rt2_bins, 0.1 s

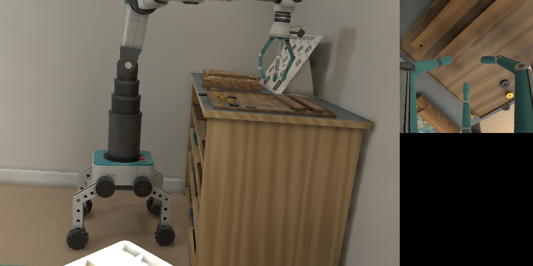R 521 -541 891, -1 1 -100, -98 -17 1, 68, tips 0 -40 199, 35 20 199, -35 21 200. Base. Camera -105 -1951 1016, 24 94 -23, 97 -22 8

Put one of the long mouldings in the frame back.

0 132 116 127 128 128 114 155 128 128 128 128 128 128 128 128 128 128 128 128
